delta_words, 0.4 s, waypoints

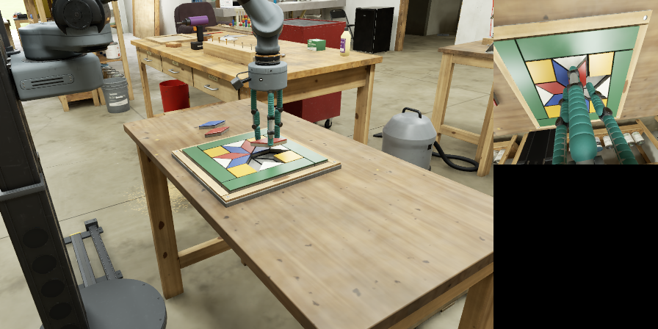R 44 383 982, -1 100 0, 92 1 -38, 47. Base. Camera 451, -2 43 90, 100 4 0

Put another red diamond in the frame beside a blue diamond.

R right 5 down 11 near 9 tipright 1 close 4 B500500500
